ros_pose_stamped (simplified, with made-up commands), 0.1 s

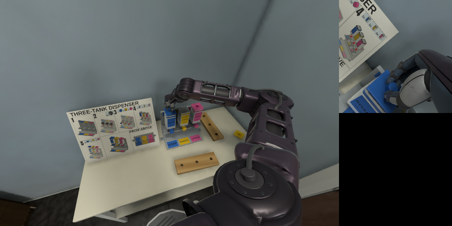R 480 -317 254, 0 1 -100, 100 -9 0, 9, tips 12 27 104, 20 48 105, 5 49 105, -8 36 47, -18 35 42. Base. Head -36 45. Camera 116 -51 683, 57 -41 -71, -59 -81 0
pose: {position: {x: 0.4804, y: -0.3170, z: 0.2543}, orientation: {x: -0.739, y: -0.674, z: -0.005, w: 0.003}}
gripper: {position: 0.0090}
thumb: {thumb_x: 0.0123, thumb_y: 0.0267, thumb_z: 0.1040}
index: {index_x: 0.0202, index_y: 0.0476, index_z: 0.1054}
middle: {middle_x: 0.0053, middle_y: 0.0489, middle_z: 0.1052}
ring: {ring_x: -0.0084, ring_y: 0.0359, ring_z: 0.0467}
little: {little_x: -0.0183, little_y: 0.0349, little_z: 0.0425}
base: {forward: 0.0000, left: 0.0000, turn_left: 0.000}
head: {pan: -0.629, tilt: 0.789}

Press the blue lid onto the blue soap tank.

pose: {position: {x: 0.4806, y: -0.3167, z: 0.2503}, orientation: {x: -0.739, y: -0.674, z: -0.005, w: 0.003}}
gripper: {position: 0.0000}
thumb: {thumb_x: 0.0136, thumb_y: 0.0425, thumb_z: 0.0983}
index: {index_x: 0.0184, index_y: 0.0399, index_z: 0.1023}
middle: {middle_x: 0.0049, middle_y: 0.0411, middle_z: 0.1014}
ring: {ring_x: -0.0089, ring_y: 0.0353, ring_z: 0.0472}
little: {little_x: -0.0178, little_y: 0.0341, little_z: 0.0432}
